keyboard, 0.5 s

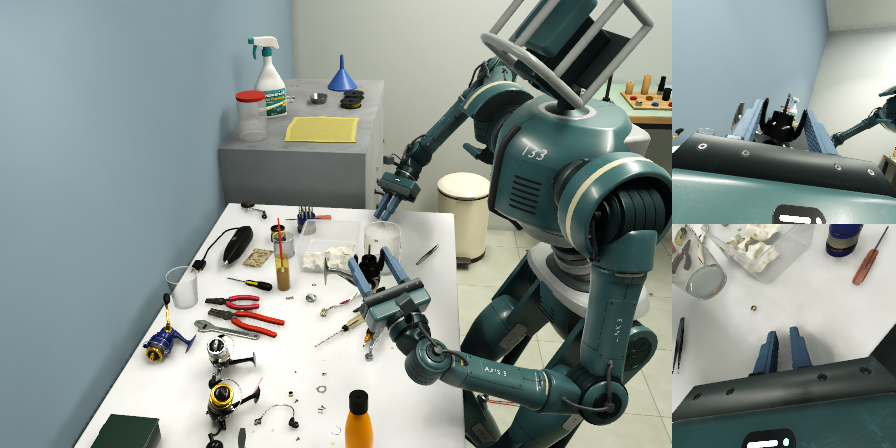R 110 830 1523, -53 65 -55, -71 1 70, 17. L 47 599 933, -42 -45 79, 90 -7 44, 56. Base. Camera 1609, -1 49 87, 100 2 0

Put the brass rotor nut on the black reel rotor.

R> a14 r10 s53 q34 z7 L> x9
